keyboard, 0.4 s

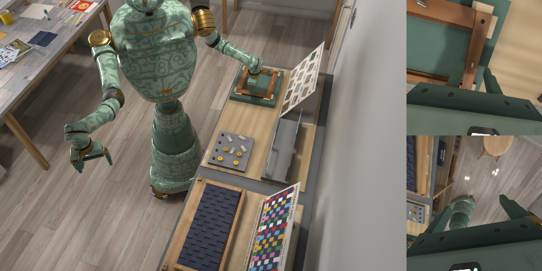R -493 1108 735, 1 100 1, -96 1 -26, 110. L 211 1416 1436, 2 100 4, -32 5 -94, 44. Base. Camera 1510, -5 79 62, 100 6 0

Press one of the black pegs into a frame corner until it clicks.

L> a51 r20 s76 k1 x3
